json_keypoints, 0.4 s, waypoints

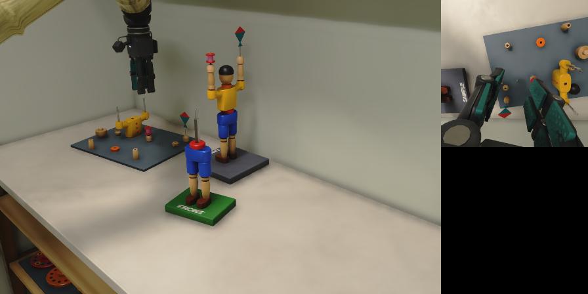R 866 -185 221, -2 0 -100, 52 85 -1, 42. Base. Camera -172 -1106 598, 78 49 -39, 52 -85 -3
{"arm": {"points": [867.5, -184.7, 341.0, 849.5, -211.1, 221.2, 881.7, -158.2, 220.7]}, "base": [0.0, 0.0, 0.000]}

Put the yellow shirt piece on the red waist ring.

{"arm": {"points": [948.3, -52.2, 283.4, 944.5, -82.7, 163.4, 952.3, -21.2, 163.5]}, "base": [-0.1, 0.1, 0.000]}
